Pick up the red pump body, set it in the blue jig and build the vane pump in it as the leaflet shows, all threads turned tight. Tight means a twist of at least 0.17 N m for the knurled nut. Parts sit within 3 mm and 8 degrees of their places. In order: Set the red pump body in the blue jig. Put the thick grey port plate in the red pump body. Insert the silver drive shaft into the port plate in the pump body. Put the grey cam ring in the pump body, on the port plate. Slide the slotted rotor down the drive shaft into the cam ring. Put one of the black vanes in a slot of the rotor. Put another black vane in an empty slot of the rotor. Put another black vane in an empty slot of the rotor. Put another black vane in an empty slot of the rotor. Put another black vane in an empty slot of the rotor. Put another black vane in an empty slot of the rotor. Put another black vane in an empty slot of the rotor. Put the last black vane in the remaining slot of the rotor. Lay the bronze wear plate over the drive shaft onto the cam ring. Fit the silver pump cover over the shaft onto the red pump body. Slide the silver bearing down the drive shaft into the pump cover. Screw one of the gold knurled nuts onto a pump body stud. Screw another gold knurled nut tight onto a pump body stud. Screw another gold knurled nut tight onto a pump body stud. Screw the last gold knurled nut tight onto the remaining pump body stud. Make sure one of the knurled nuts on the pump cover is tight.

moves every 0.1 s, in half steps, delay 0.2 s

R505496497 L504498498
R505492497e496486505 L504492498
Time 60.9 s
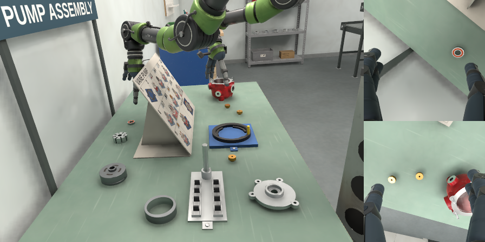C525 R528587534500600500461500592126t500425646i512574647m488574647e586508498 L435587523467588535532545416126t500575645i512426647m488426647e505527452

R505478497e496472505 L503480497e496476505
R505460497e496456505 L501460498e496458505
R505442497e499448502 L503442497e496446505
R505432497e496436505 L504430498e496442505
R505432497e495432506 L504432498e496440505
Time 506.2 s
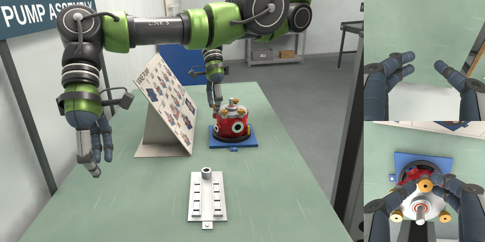C525 R517590466499600501467499594020t500480645i512517646m488518646e591528514 L451571357500600500502500400030t500524645i512477647m488477646e534512400

R503496500500528497500t500505498i500494498m500496498
R503498503501600498500t500509496i500490497m500492497
R503498503500632500500t500510496i500491497m500490496
R503498503499642502500t500510496i500493498m500489496
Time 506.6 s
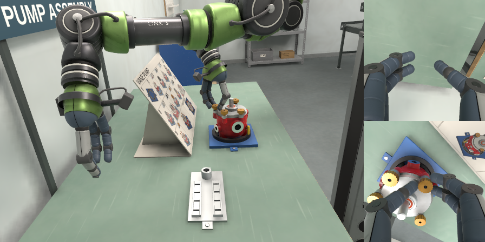C525 R517590466500600500444500583016t500482645i512515646m488517646e590528513 L451571357500600500502500400030t500524645i512477647m488477646e534512400

R504498501497646500500
R504496501497644500500
R503496500497636500500t500508497i500494498m500492497
R504496498497568503500t500504499i500498499m500497499
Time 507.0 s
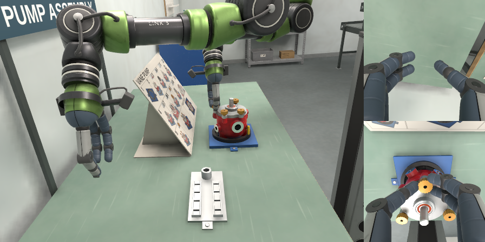C525 R517590467501600501521499598014t500483644i512513645m488515646e602531517 L451571357500600500502500400030t500524645i512477647m488477646e534512400

R504496498497482503500t500499500i500501500m500501500
R506498500500408503500t500498500i500502500m500502500
R506498500502372501500t500497500i500502500m500503500
R503498500499358502500i500502500m500503500
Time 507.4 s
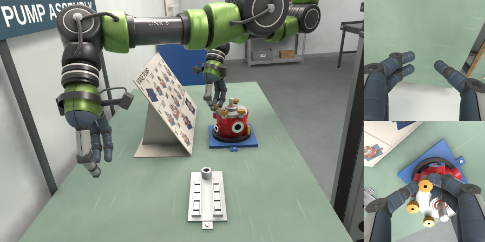C525 R517590467500600500549500587017t500481645i512515646m488516646e604531518 L451571357500600500502500400030t500524645i512477647m488477646e534512400

R501498498497356500500t500500501i500500501m500500501
R500498500498356499500t500503501i500501501m500497501
R502496501501356498500
R503496503500388497500t500502499i500497499m500497499
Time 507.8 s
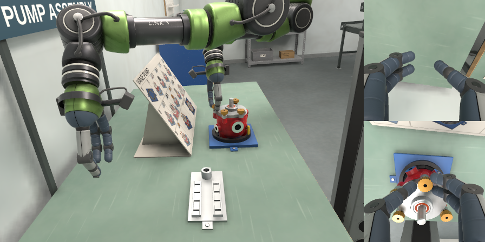C525 R518590466499600500471499596021t500480645i512518647m488518647e592529514 L451571357500600500502500400030t500524645i512477647m488477646e534512400

R504496501500434497500t500507498i500493498m500494498
Rt500511495i500489496m500491496
Rm500491496
R503498503500498500500t500506498i500495499m500493498
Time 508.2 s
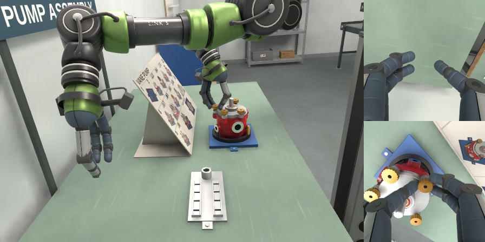C525 R518590466500600499423500564015t500483645i512515646m488517647e584526510 L451571357500600500502500400030t500524645i512477647m488477646e534512400

Rm500493498
hold
Ri500495498
R502498501500514500500
R502498501500556500500
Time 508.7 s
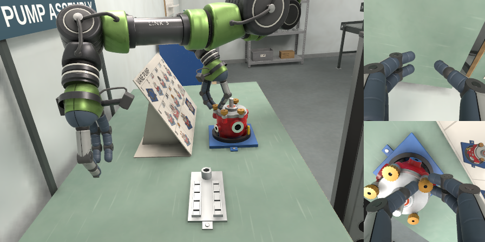C525 R518590466500600499422500562015t500483645i512514646m488516647e584526510 L451571357500600500502500400030t500524645i512477647m488477646e534512400

R502498501500598500500
R502498501500628500500t500506498i500497499m500494498
R503498503500640500500
R503498503499644502500t500507497i500496498m500493497
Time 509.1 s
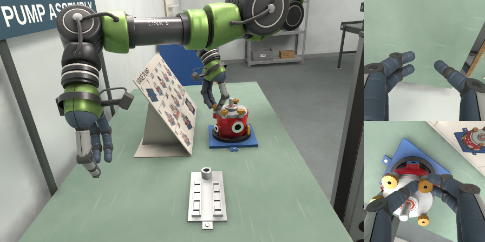C525 R517590466500600501456499590015t500483645i512513646m488516647e590528513 L451571357500600500502500400030t500524645i512477647m488477646e534512400

R504498501499644502500t500509497i500495498m500492497
R503498500497642503500t500510496i500494498m500492497
R503496500497620503500t500507498i500496499m500494498
R503496500497542503500t500502500i500499500m500498500
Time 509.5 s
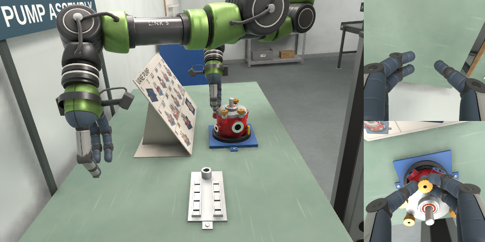C525 R517590467501600501536499593014t500483645i512513646m488515646e603531517 L451571357500600500502500400030t500524645i512477647m488477646e534512400

R506496500499458502500t500499500i500501500m500501500
R506498500499394502500t500497500i500502500m500502500
R503498500500366500500t500497500i500503500m500504500
R500498500499356502500t500497500i500503500m500504500
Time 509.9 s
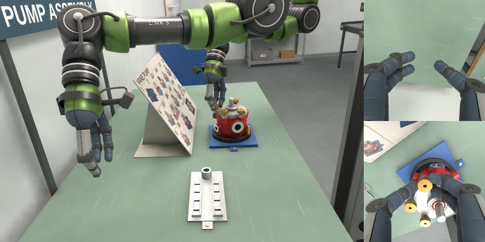C525 R518590467500600501536499593018t500481645i512515646m488516647e603531518 L451571357500600500502500400030t500524645i512477647m488477646e534512400

R500498500499354502500t500504500i500501500m500498500
R503498500498354499500t500503499i500498499m500496499
R504496501498370499500t500507498i500494499m500493498
R504496501500448497500t500501500i500499500m500499500
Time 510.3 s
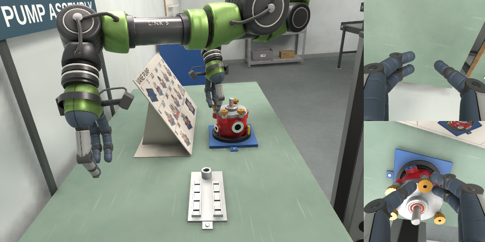C525 R517590466499600500456499590019t500481645i512517646m488517647e591528513 L451571357500600500502500400030t500524645i512477647m488477646e534512400

R504496501500536497500t500505499i500498500m500496499
R502498501501606498500t500510497i500495498m500493498
R503498503500634500500t500511495i500493497m500491496
R503498503499642502500t500512495i500492497m500490496
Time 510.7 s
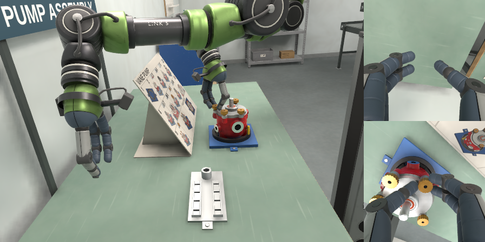C525 R517590466500600500453499588015t500483645i512515646m488516646e590528513 L451571357500600500502500400030t500524645i512477647m488477646e534512400

R503498503497644500500t500511496i500493498m500490497
R502496501497644500500
R502496501497632503500t500509497i500495498m500493498
R503496500497560503500t500504499i500498499m500497499
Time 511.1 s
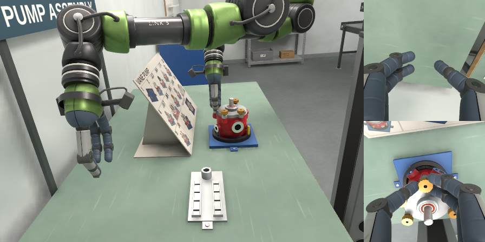C525 R517590467501600501542499591014t500483644i512514645m488515646e602531517 L451571357500600500502500400030t500524645i512477647m488477646e534512400

R506496500499472504500t500499500i500501500m500501500
R506498500500402503500t500498500i500502500m500502500
R503498500502370501500t500497500i500503500m500504500
R500498500500360500500
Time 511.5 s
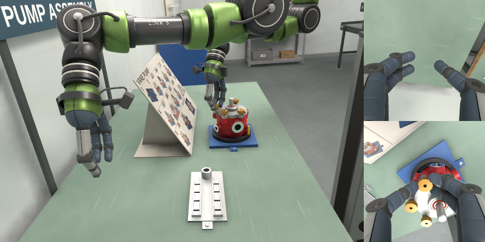C525 R518590467500600501530499595019t500481645i512516646m488517646e604531518 L451571357500600500502500400030t500524645i512477647m488477646e534512400

R500498500498356499500t500499501i500499501m500498501
R502498501498356499500t500503499i500499500m500497499
R504496501498360499500t500508498i500495499m500493498
R504496501498430499500t500504500i500498500m500499500
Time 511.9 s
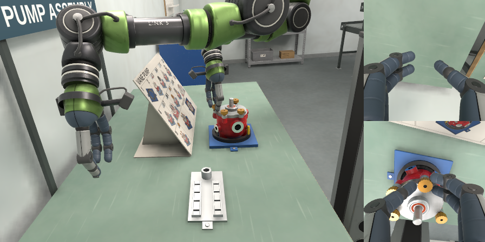C525 R517590466499600501459499591020t500480645i512517646m488517647e592528514 L451571357500600500502500400030t500524645i512477647m488477646e534512400

R503496500500520497500t500502500i500498500m500497500
R502498501500596497500t500506498i500495499m500493498
R503498503500630500500t500510496i500492497m500489496
R503498503500642500500
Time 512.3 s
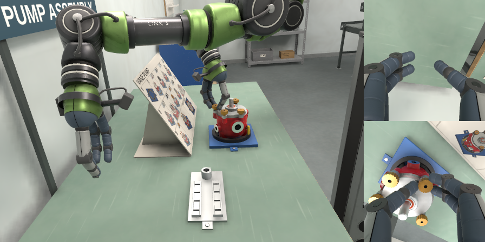C525 R517590466500600500450500586016t500483645i512514646m488516647e590528513 L451571357500600500502500400030t500524645i512477647m488477646e534512400

R503498503499644502500t500511496i500492497m500489496
R503498500497644500500
R503498500497638503500t500510496i500493498m500491497
R503496500497576503500t500504498i500497499m500496499
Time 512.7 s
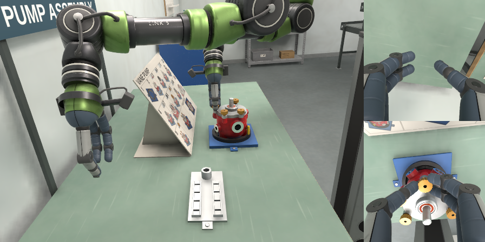C525 R517590467501600501538499592014t500483645i512513646m488515646e602531517 L451571357500600500502500400030t500524645i512477647m488477646e534512400

R503498500497488503500t500499500i500501500m500501500
R506498500499414502500t500498500i500502500m500502500
R504498498502374501500t500497500i500503500m500503500
R503498500499360502500t500497500i500503500m500504500
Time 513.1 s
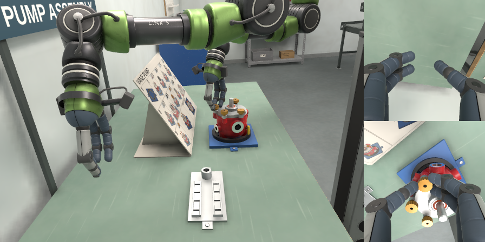C525 R518590467500600500542500591017t500481645i512515646m488516646e604531518 L451571357500600500502500400030t500524645i512477647m488477646e534512400

R503498500499356502500t500499501i500501500m500501500
R502498501498356499500t500503501i500501500m500497500
R502498501500356500500
R502496501500412497500t500501500i500499500m500499500
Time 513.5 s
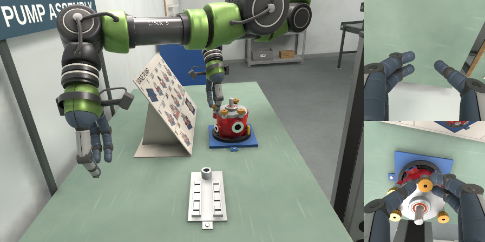C525 R518590466499600500463499593021t500480645i512518646m488518646e593529514 L451571357500600500502500400030t500524645i512477647m488477646e534512400

R503496500500502497500t500504498i500495499m500497499
R503498503500584497500t500509496i500492498m500493497
R503498503500626500500t500507497i500494498m500494497
R503498503500640500500t500504499i500498500m500495499
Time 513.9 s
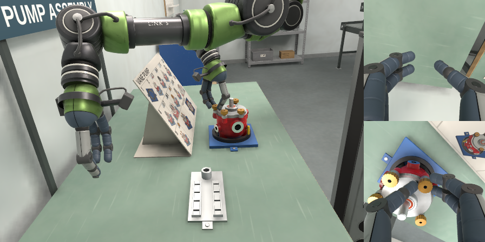C525 R517590466500600500446500584015t500483645i512514646m488516646e589528513 L451571357500600500502500400030t500524645i512477647m488477646e534512400

R503496503499644502500t500505499i500498500m500495499
R504498501497644500500t500506498i500496499m500494498
R504498501497642503500t500508497i500495498m500493497
R503498500497592503500t500504499i500498499m500497499
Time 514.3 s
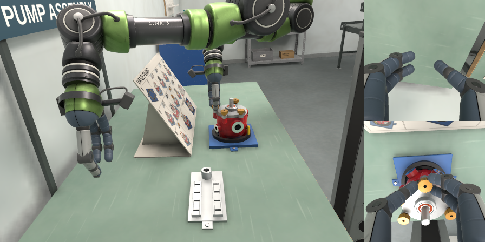C525 R517590467501600501524499597015t500483645i512514646m488515646e601531517 L451571357500600500502500400030t500524645i512477647m488477646e534512400

R504498498497506503500t500499500i500501500m500501500
R504498498499428502500t500498500i500502500m500502500
R504498501500380500500t500497500i500503500m500503500
R503498500500362500500t500496500i500504500m500504500
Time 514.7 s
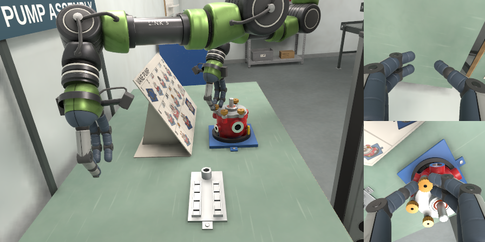C525 R518590467500600500545500589017t500481645i512515646m488516646e604531518 L451571357500600500502500400030t500524645i512477647m488477646e534512400

R500498500499356502500
R500498500499356502500t500504501i500498501m500497501
R502496501498356499500t500504501
R504496501500396497500t500504500m500496500
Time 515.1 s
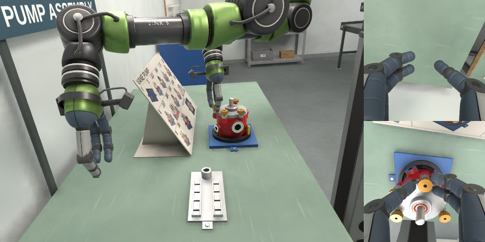C525 R517590466499600500467499594023t500479645i512519646m488519646e593529514 L451571357500600500502500400030t500524645i512477647m488477646e534512400

R504496501500484497500t500504499i500497499m500497499
R504498501500568497500t500508497i500495498m500494498
R503498503500620500500t500508497i500495498m500493498
R503498503500638500500t500504498i500498499m500495498
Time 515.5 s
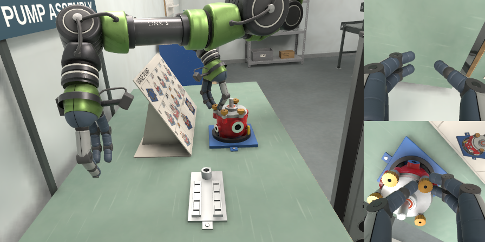C525 R517590466500600500451500587015t500483645i512514646m488516647e589527512 L451571357500600500502500400030t500524645i512477647m488477646e534512400

R503498503499644502500t500506498i500496499m500493498
R503498503497644500500t500507498
R502498501497642500500t500509497i500494498m500492497
R503496500497608503500t500506498i500497499m500496498
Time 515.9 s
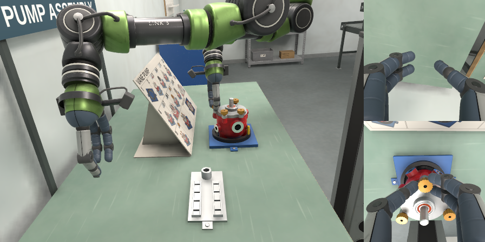C525 R517590467500600501520499598015t500483645i512514646m488515647e601531517 L451571357500600500502500400030t500524645i512477647m488477646e534512400

R504496498497526503500t500501500i500500499m500499500
R504496498500442503500t500499500i500502500m500502500
R504498501502386501500t500497500i500503500m500503500
R503498500500364500500t500496500i500503500m500504500
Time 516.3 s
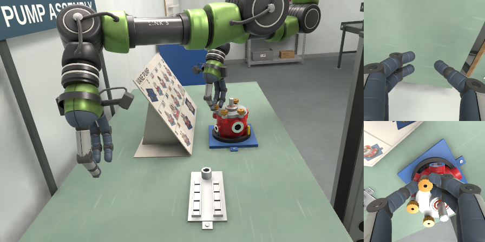C525 R518590467500600501541499591017t500481646i512516646m488516647e605531518 L451571357500600500502500400030t500524645i512477647m488477646e534512400

R502498501497358500500t500497500i500503500m500504500
R500498500497356500500t500501500i500500501m500499500
R502498501498354499500t500507498i500496499m500494498
R504496501498368499500t500505500i500497500m500496500
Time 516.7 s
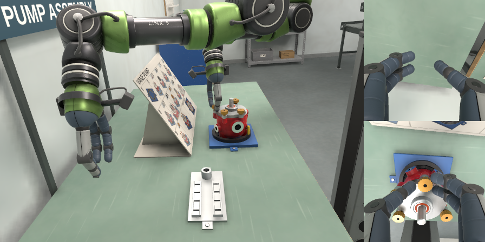C525 R517590466499600500471499596023t500479645i512519646m488519647e594529515 L451571357500600500502500400030t500524645i512477647m488477646e534512400

R504496501500410497500t500503499i500498499m500498499
Rt500506498i500495499m500495499
Rt500511495i500492497m500491497
Rt500509496m500492497
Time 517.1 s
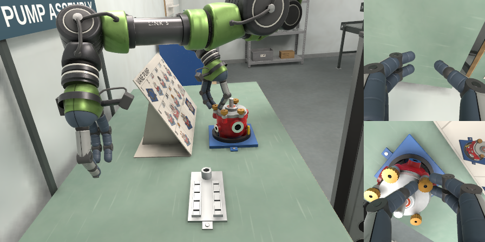C525 R518590466500600499423500564016t500483645i512516646m488516646e585526510 L451571357500600500502500400030t500524645i512477647m488477646e534512400

Rt500507498i500494498m500494498
Rt500506498
hold
R502498501500514500500i500495499
R502498501500554500500
R502498501500598500500
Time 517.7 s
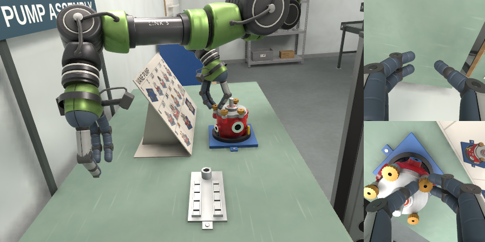C525 R518590466500600500422500563014t500483644i512515646m488515646e584526510 L451571357500600500502500400030t500524645i512477647m488477646e534512400

R502498501499628502500
R502498501499640502500
R502498501499644502500t500508497i500495498m500493497
R503498500499644502500t500509497i500494498m500492497
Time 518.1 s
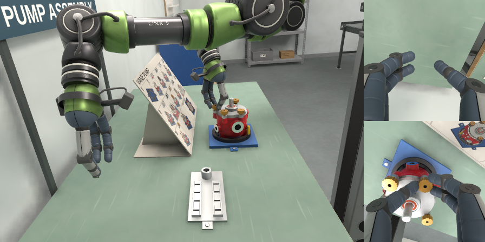C525 R517590466500600501465499594014t500483644i512514646m488515646e594529515 L451571357500600500502500400030t500524645i512477647m488477646e534512400

R503498500499642502500t500511496i500493497m500491497
R503498500497620503500t500508497i500495498m500494498
R503498500497542503500t500502500i500499500m500498500
R504498501497456503500t500499500i500501500m500501500
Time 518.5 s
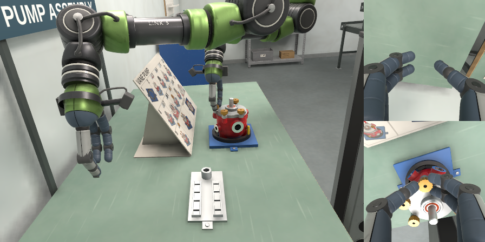C525 R517590466501600501546499589014t500484644i512514646m488515646e605531518 L451571357500600500502500400030t500524645i512477647m488477646e534512400

R504498501500392503500t500497500i500502500m500502500
R503498500502366501500t500497500i500503500m500504500
R503498500500358500500t500498500m500504500
R503498500498356499500i500501500m500501500
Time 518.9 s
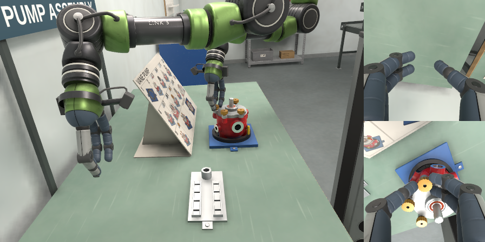C525 R517590467500600501526499596019t500480645i512516646m488517646e601531517 L451571357500600500502500400030t500524645i512477647m488477646e534512400

R503498500498354499500t500504499i500496499m500496499
R504496501498362499500t500502500i500497500m500498500
R504496501500400497500t500503501m500497501
Rt500501500m500499500
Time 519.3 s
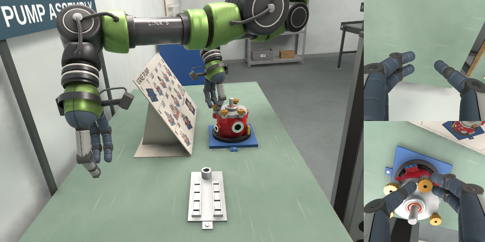C525 R517590466499600500447499585018t500481645i512516646m488517646e588527512 L451571357500600500502500400030t500524645i512477647m488477646e534512400

Rt500505498i500496499m500496499
Rt500510496i500492497m500492497
R503498503500498500500t500510496i500491497m500492497
Rt500507498i500493498m500493498
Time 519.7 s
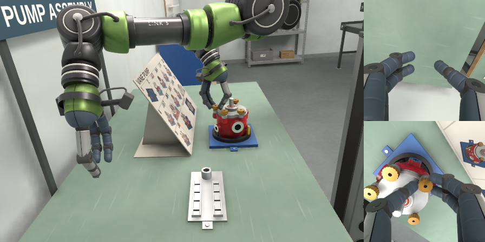C525 R518590466500600500422500563016t500483645i512515646m488517646e584526510 L451571357500600500502500400030t500524645i512477647m488477646e534512400

Ri500494498
hold
hold
hold
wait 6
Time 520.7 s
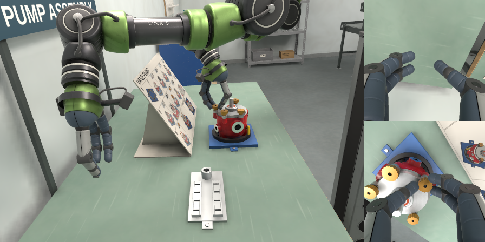C525 R518590466500600500422500562015t500483645i512514646m488516646e584526510 L451571357500600500502500400030t500524645i512477647m488477646e534512400

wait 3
R503498503500546500500
R503498503500592500500
R503498503500630500500
R503498503499642502500t500508497i500494498
R503498503497644500500t500510496i500493497m500493497
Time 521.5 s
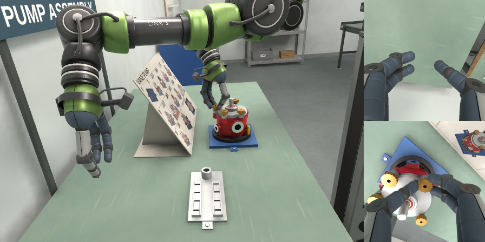C525 R517590466500600501452499588015t500483645i512514646m488515646e590528513 L451571357500600500502500400030t500524645i512477647m488477646e534512400

R503498503497644500500t500511496i500492497m500492497
R503498500499644502500
R503496500497632503500t500509497i500494498m500494498
R503496500497560503500t500503499i500498499m500498499
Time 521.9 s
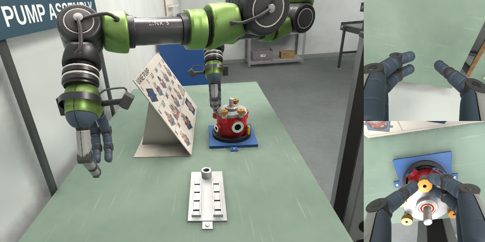C525 R517590467501600501532499595014t500483645i512513646m488514646e602531517 L451571357500600500502500400030t500524645i512477647m488477646e534512400

R504496501497472503500t500499500i500501500m500501500
R504498501499404502500t500498500i500503500m500502500
R503498500500370503500t500497500i500504500m500504500
R501498498499360502500t500498500i500504500m500504500
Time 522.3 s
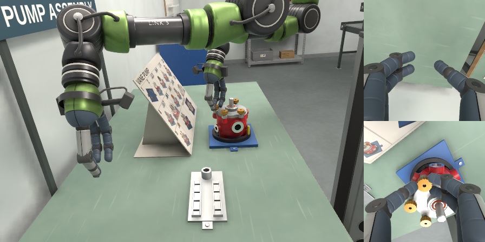C525 R518590467500600501539499592018t500480645i512515646m488515646e604531518 L451571357500600500502500400030t500524645i512477647m488477646e534512400

R501498498499356502500i500499501m500499501
R503496500498356499500t500504499i500498500m500498500
R503496500500360497500t500501500i500500501m500500501
R503496500500424497500t500504500i500500501m500499500
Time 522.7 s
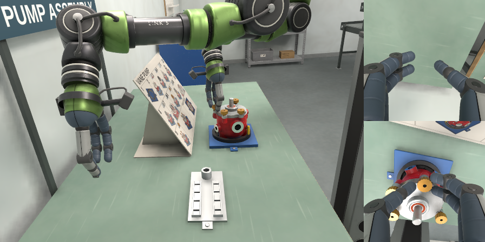C525 R518590467499600500450499587019t500480645i512517646m488517646e592529514 L451571357500600500502500400030t500524645i512477647m488477646e534512400

R503496500500506497500t500501501i500500501m500501500
R503498503500576500500t500504499i500495499m500496499
R503498503500606500500t500507497i500492497m500492498
R503496503497588500500t500504498i500496498m500495498
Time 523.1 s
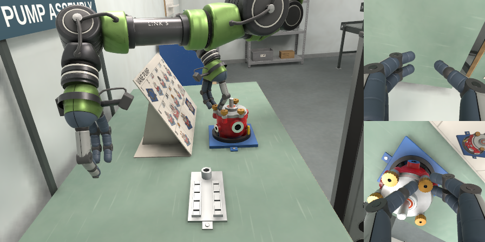C525 R518590466500600500451499587016t500482645i512515647m488516646e589528513 L451571357500600500502500400030t500524645i512477647m488477646e534512400

R502496501497552500500t500505498i500497498m500495498
Rt500506498i500495498m500495498
R503498500i500494498
Rt500507498m500495499
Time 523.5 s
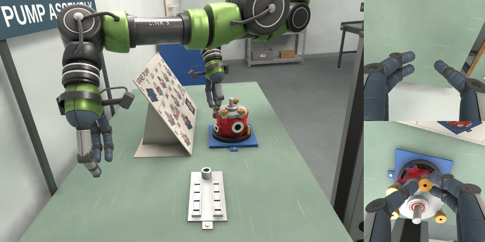C525 R518590467500600500480500598015t500483644i512515646m488515646e595529515 L451571357500600500502500400030t500524645i512477647m488477646e534512400

hold
Ri500493498m500494498
R503498503500502500500t500508497i500492497m500493497
R502498501500524500500t500514494i500487495m500487495
R502498501500550500500t500520490i500482492m500483493
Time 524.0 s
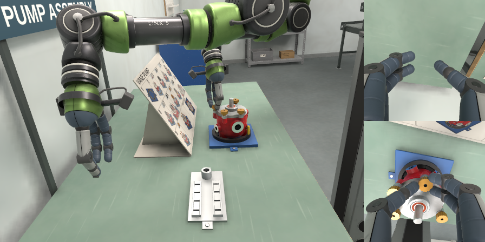C525 R518590466500600500481500598014t500483644i512515646m488514646e595530515 L451571357500600500502500400030t500524645i512477647m488477646e534512400

R502498501500552500500t500521490m500483493
Rt500522490i500481492m500480492
Rt500521489i500479490m500476489
R504506501500504500500t500518491i500482492m500479491
